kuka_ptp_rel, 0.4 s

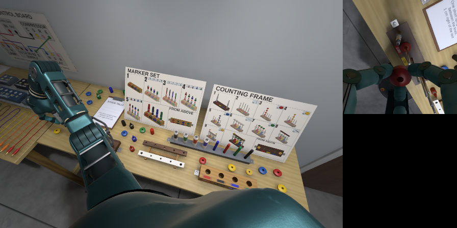R joints -5 60 61 37 -100 128, 657 120 990, 0 0 -100, -32 -95 0, 28, tips 0 -21 152, 20 11 152, -20 11 152. Torso joints 618. Base. Head -35 52. Camera 92 -43 1506, 50 -35 -79, -57 -82 0

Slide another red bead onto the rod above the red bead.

PTP_REL {A1 -0.14, A2 0.05, A3 -0.18, A4 -0.09, A5 0.15, A6 0.01}
GRIP(12.9)
SET_index({index_x 0.4, index_y -1.3, index_z 0.4})
SET_base({forward 0.0, left 0.0, turn_left -9.12})
